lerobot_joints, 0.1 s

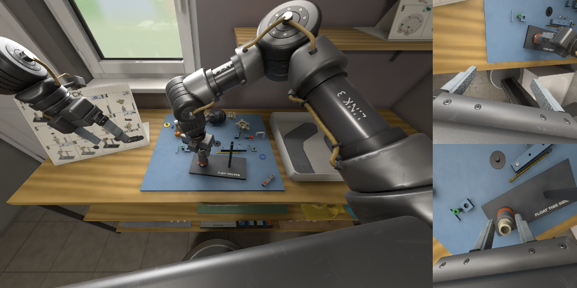R joints 111 -5 -116 99 -67 9 44, 492 -13 928, 15 -10 -98, -52 -85 1, 42. L joints 130 48 -112 120 -65 32 -32, 450 245 1097, 0 -31 -95, -34 -89 29, 110. Torso joints 709. Base. Head -9 50. Camera 127 -12 1401, 64 -11 -76, -16 -99 0
{"right_j1.pos": 110.5, "right_j2.pos": -5.4, "right_j3.pos": -116.2, "right_j4.pos": 98.9, "right_j5.pos": -66.8, "right_j6.pos": 9.0, "right_j7.pos": 43.9, "right_grip.pos": 38, "left_j1.pos": 130.3, "left_j2.pos": 47.8, "left_j3.pos": -111.9, "left_j4.pos": 119.6, "left_j5.pos": -65.3, "left_j6.pos": 32.5, "left_j7.pos": -32.2, "left_grip.pos": 100, "t1.pos": 708.8, "forward.pos": 0.0, "left.pos": 0.0, "turn_left.pos": 0.0, "pan.pos": -9.3, "tilt.pos": 49.6}

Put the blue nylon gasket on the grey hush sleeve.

{"right_j1.pos": 113.5, "right_j2.pos": -4.6, "right_j3.pos": -114.1, "right_j4.pos": 99.6, "right_j5.pos": -68.3, "right_j6.pos": 12.1, "right_j7.pos": 43.6, "right_grip.pos": 41, "left_j1.pos": 130.3, "left_j2.pos": 47.8, "left_j3.pos": -111.9, "left_j4.pos": 119.6, "left_j5.pos": -65.3, "left_j6.pos": 32.5, "left_j7.pos": -32.2, "left_grip.pos": 100, "t1.pos": 708.8, "forward.pos": 0.2, "left.pos": 0.0, "turn_left.pos": 0.0, "pan.pos": -9.3, "tilt.pos": 49.6}
